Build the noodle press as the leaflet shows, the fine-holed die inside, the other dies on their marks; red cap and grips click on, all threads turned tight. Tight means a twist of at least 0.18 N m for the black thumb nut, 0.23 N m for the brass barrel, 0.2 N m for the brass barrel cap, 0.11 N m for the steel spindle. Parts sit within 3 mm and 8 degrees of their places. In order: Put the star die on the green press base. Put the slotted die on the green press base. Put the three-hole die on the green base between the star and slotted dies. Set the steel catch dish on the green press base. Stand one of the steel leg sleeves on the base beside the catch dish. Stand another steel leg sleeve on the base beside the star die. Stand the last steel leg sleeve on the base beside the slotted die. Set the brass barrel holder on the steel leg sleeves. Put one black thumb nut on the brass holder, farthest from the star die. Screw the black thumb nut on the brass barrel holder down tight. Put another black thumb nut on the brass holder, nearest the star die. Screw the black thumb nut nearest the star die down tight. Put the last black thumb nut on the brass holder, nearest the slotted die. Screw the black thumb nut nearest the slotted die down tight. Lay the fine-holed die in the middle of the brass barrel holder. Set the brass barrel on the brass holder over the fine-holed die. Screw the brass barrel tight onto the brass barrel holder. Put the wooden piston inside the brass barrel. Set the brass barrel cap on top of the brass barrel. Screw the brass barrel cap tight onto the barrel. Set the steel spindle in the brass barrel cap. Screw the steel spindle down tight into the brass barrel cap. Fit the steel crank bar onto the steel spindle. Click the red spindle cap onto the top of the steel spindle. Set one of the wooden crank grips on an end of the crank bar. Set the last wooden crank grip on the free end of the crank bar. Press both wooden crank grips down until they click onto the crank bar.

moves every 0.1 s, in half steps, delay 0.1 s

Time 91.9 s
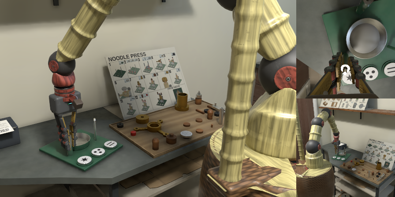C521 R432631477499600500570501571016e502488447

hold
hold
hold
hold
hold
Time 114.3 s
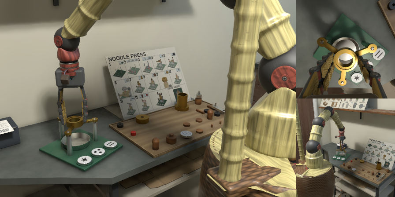C521 R433615495500600500600500510059e508483453

hold
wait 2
R503502499
R503510499
R504508499
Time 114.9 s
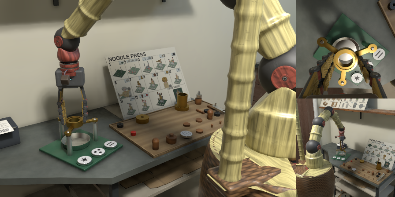C521 R433616495500600500600500510059e508483453

R503498499
hold
hold
R503498499500500500513
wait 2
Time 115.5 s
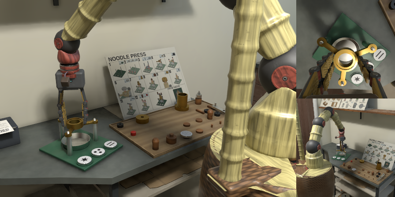C521 R433617495500600500600500510059e507484454

hold
hold
hold
R504482499499496502500
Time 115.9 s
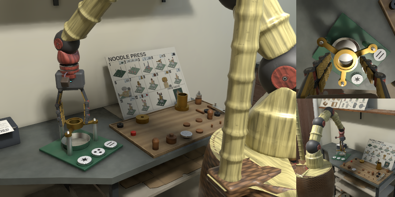C521 R433617495500600500600500510072e507484454

R506460500499492502500
R526446511500484500500
R559452527500476500500
R592470545498468499500
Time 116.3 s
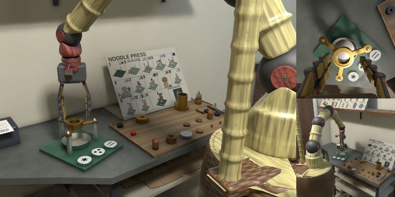C521 R436610496500600500598500518072e510480453

R616488557498462499500
R626502563500460500500
R629508562501458498500
R629510562501458498500
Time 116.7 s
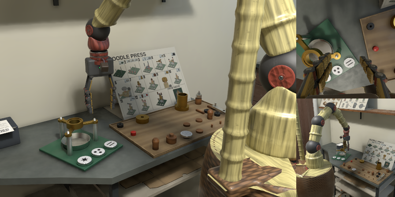C521 R460609508499600499590501543072e522473457

R626510563501458498500
R629512562501458498500
R628510563501456498500
R629510562501456498500
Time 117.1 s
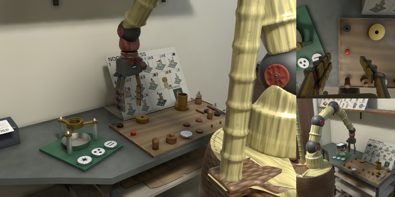C521 R486612521500600499573501568072e534470463

R628510563502458501500
R628512563502458501500
R628512563503458499500
R628510563501458498500
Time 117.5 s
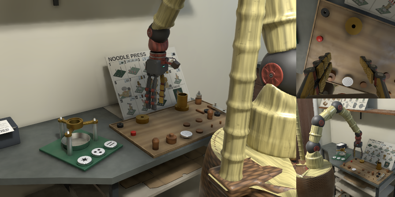C521 R512614534499600500549501587072e547469470

R628512563501458498500
R628512565503456499500
R626512563503456499500
R628510563503458499500
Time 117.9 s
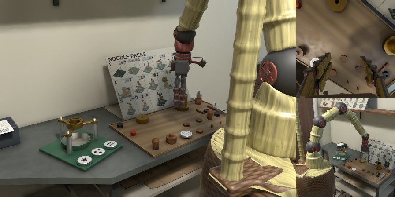C521 R538617547499600500520500598072e559471478

R628512565503458499500
R624512564503458499500
R615512559501462498500
R601510550501466498500
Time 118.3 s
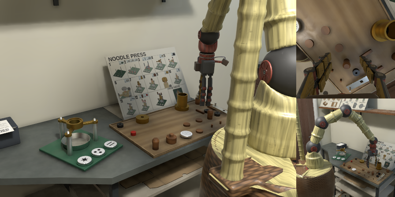C521 R564620560499600500491500600072e571475486

R585512542503472499500
R561512532503478499500
R538516519503486499500
R518514510
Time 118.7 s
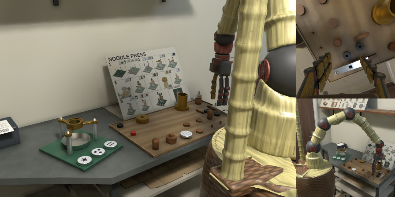C521 R580623568499600500472500596072e580481492

hold
R500498500501500498500
hold
Re496498511
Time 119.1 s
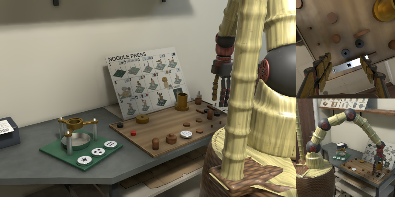C521 R581625569499600500471499596072e582482493

hold
hold
hold
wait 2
R496494494
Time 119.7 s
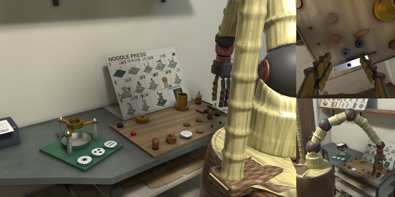C521 R581625569500600500471500596072e581482494

hold
hold
hold
R499498497500500500474
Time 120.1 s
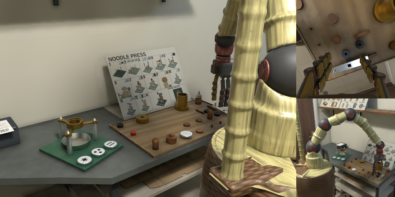C521 R581625569500600500471500596072e581482494

hold
R499496497
hold
hold
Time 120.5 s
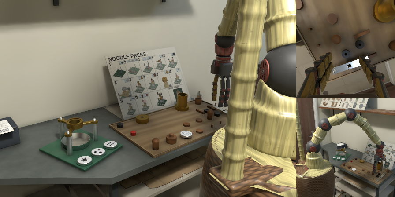C521 R581625569500600500471500596066e581482494

hold
hold
hold
R501498498
R499516497
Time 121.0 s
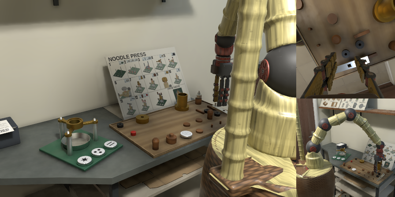C521 R581625569500600500471500596046e581482494

R499538497
R499552496
R499552497
R499538497
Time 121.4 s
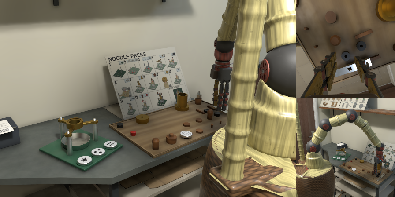C521 R581632569500600500471500596046e581486497

R499526497
R499510497
hold
hold
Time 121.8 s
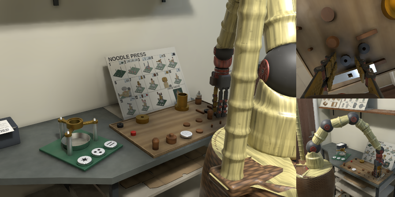C521 R581639569500600500471500596046e581490499

R501496498500500500460
R501498498500500500460
R501498498500500500460
R499496497
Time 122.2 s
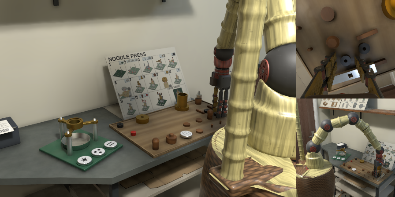C521 R581639569500600500471500596046e581491499

R499494497501500498460
R499496497503500499461
hold
hold
